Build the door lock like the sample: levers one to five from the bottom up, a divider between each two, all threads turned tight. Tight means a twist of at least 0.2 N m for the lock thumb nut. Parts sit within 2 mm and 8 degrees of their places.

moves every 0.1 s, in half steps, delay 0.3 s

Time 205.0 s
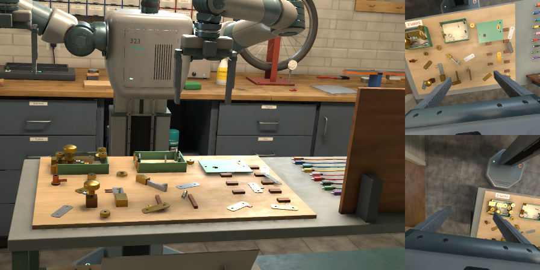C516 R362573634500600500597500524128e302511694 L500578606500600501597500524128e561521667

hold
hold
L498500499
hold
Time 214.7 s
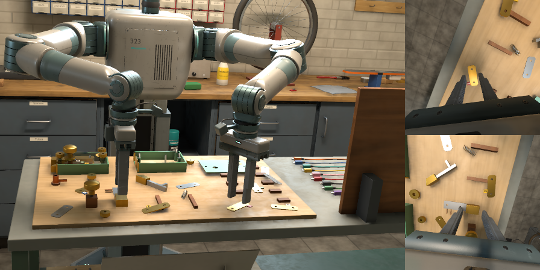C516 R453632578500600500524500403057e379555620 L530637585500600501425500567038e563551662

hold
L500498503
R499498502 L501498506
L502496507
hold
R497498503
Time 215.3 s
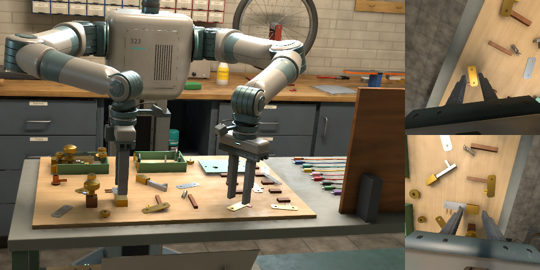C516 R453632578500600500524500403057e379555620 L530637585500600500426500567038e563551662

hold
hold
R499498502
hold
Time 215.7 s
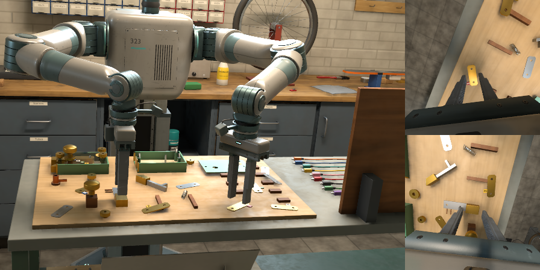C516 R453632578500600500524500403057e379555620 L530637586500600500426500567038e564551662

R500508503
R502520504500502500500
R502534504
R500542503
R499538502500500500500
R499530502
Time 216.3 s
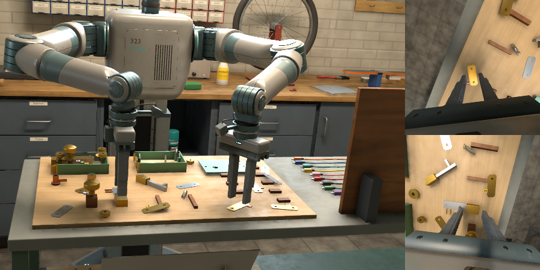C516 R453634578500600500524500403057e379557620 L530637586500600500426500567038e564551662

hold
R500508503500500500477
hold
hold
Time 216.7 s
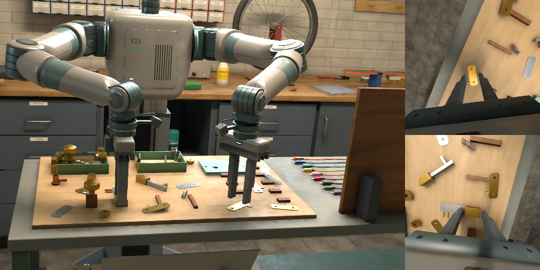C516 R453640578500600500523500403057e380560620 L530637586500600500426500567038e564551662

hold
R500498503
R500488503
R501476506500502500500
R500450518500512500500
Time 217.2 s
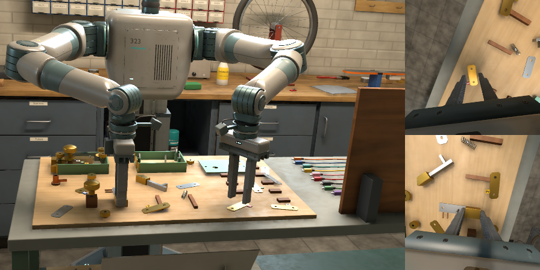C516 R453640578500600500523500403045e380560620 L530637586500600500426500567038e564551662

R501428537500526497500
R500422572500546497500 L499496504
R503430608499562494500e454458509
R504450635501576496500 Le491500495
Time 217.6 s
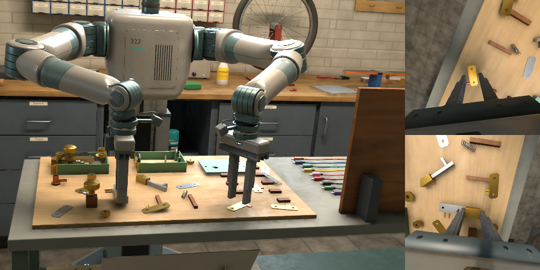C516 R453635580500600500518500402045e378557620 L530637585500600501426500567038e564551662

R503466649501586493500
R503480652501592493500
R503490652499594494500
R501494651499594494500
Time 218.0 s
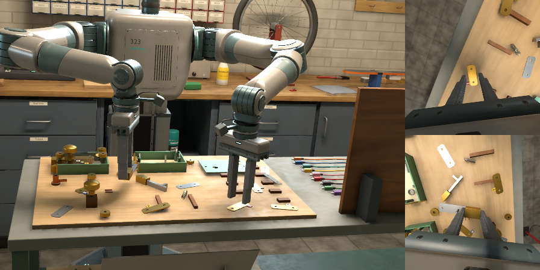C516 R454626598503600498480499402045e370550622 L530637586500600501426500567038e564550662

R504496650499594494500
R504496650498590496500
R503498649498586496500
R502500641497576497500e550498489
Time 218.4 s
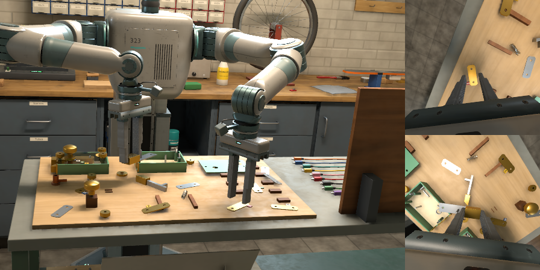C516 R454625621505600495434499425045e366549623 L530637586500600501426500567038e564550662

R502504628497564497500e554502487
R501512604498550499500e557504490
R500520580500538500500
R500526551500524500500
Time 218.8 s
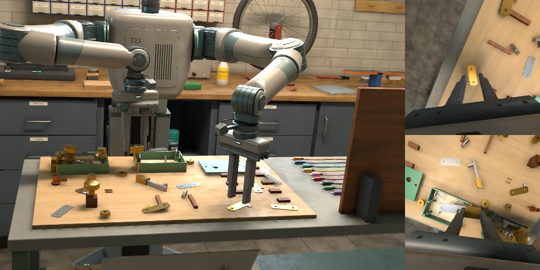C516 R454625646503599490407499463045e373549621 L530637586500600501426500567038e563550662

R500524528
R500516513
hold
hold
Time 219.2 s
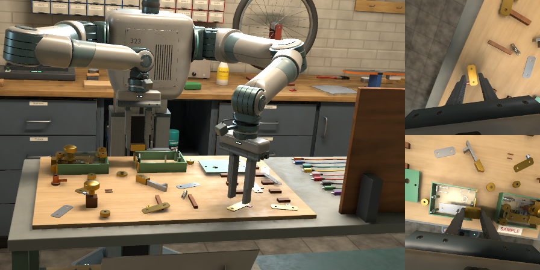C516 R454629654502599490403499476045e380551620 L530637586500600500426500567038e563550662

hold
R499498502
R500502503501502498500
R499506504503502500500
R501508506
R499508504
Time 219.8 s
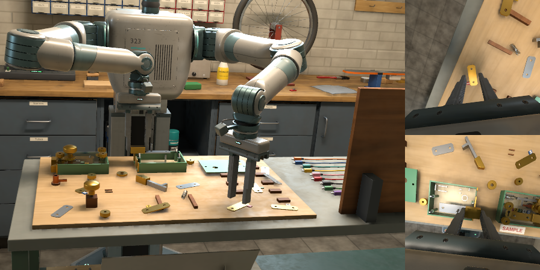C516 R454630654502599490403499476045e380552620 L530637586500600500426500567038e564550662

R501506506
R499504507
R499504507503500500500
R498504506506500502500
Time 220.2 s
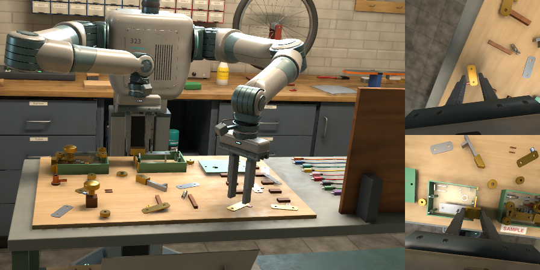C516 R454632654502600491403500477045e380554620 L530637586500600500426500567038e564550662

R500506503510500503500
R499508502513500503500
R500510500513500503500
R500512500512500502500
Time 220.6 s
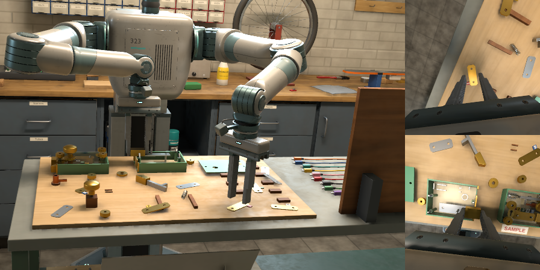C516 R454633655501600493403500477045e380555620 L530637586500600500426500567038e564550662

R500512500
R499512502
R499512502
R500512503
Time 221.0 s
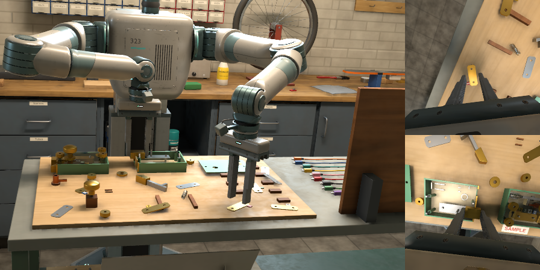C516 R454635655500600500403500477045e378557620 L530637586500600500426500567038e564550662

R500512503
R500512503
R499508502
hold
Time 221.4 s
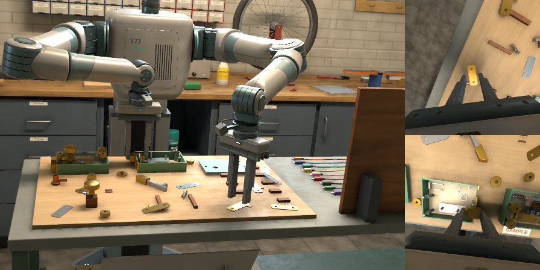C516 R454638655499600501403500477045e378559620 L530637586500600500426500567038e564550662

hold
hold
hold
R500500503500500500510 L500506503
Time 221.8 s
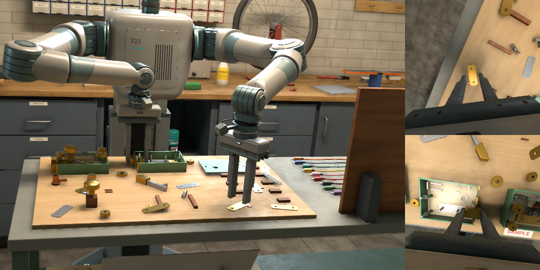C516 R454639655500600501403500477045e378560620 L530637586500600500426500567038e564550662

R500500503500500500508 L500512503
L499522504
R499496502 L497526503
R499486502 L497524503
R500470500 L499516502
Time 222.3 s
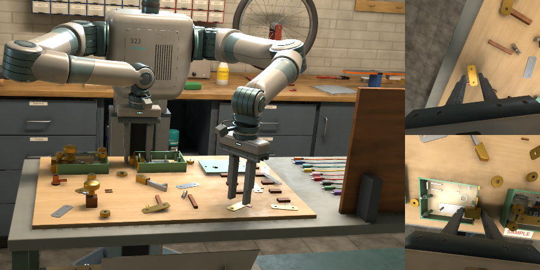C516 R454639655500600501403500477053e378560620 L530638586500600500426500567038e563551662

R501446498502502501500e498458499 Le491508495
R503428490502508501500
R513428459502518501500
R521442424503530500500 L500500503500500500477
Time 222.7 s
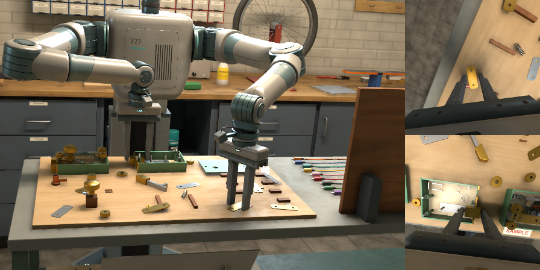C516 R454636655500600501403500477053e378558620 L530642586500600500425500567038e563553662

R528464389506546499500
R535480366507558501485 L500498503
R537490353508568499500e508502499
R541496348507574498500
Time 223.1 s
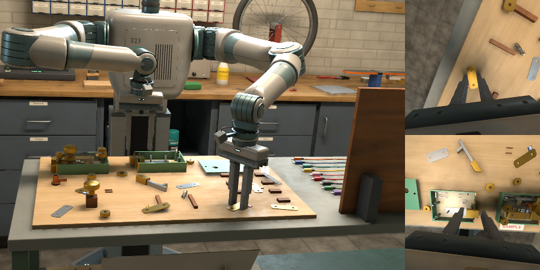C516 R458626642500600504400500495053e376551621 L530642586500600500426500567025e563553662

R542496346505578497500
R542498346505580497500 L500496503
R544498345505580494500 L500488503
R544500345505580494500 L496474505
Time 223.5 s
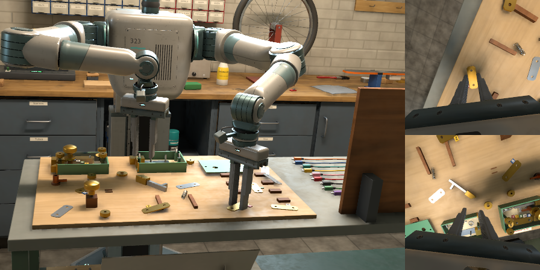C516 R464625621502600508404499529038e378551620 L530642586500600500426500567025e563553662

R542504346503576493500 L486448517500504500500
R542508351502572494500 L471430536500510500500
R537518365501562496500 L450426565500516500500
R533526383499552494500 L428436591500520500500
